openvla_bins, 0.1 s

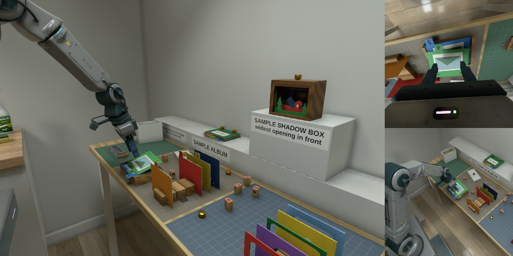R -219 85 851, 24 88 41, -51 -25 83, 56. Base. Camera 408, -2 -96 -26

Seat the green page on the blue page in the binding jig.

128 132 129 128 128 128 129 128 128 128
